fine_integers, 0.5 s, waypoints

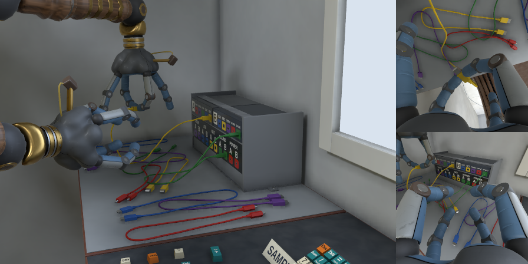R 554 -145 995, 80 59 -13, 35 -63 -69, 54, tips 0 -37 179, 37 0 179, 0 37 179, -38 0 179. L 631 146 992, 0 0 -100, 40 -91 0, 9, tips 0 14 161, 116 0 177, 0 -15 161, -115 0 177. Base. Camera 459 -1057 1209, 27 93 -23, 96 -29 -3
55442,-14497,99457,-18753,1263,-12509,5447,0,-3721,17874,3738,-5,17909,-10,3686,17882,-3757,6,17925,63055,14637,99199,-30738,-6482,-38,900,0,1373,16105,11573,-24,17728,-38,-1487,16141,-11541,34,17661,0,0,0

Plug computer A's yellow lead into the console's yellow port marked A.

49046,-3088,98202,-18526,-1388,-10279,5432,0,-3706,17870,3787,-3,17893,-10,3740,17888,-3749,5,17930,62393,13506,97930,-27930,-14432,68,0,0,-20,15001,11543,-24,17747,-39,690,14392,-11549,33,17654,-4,-5,-6
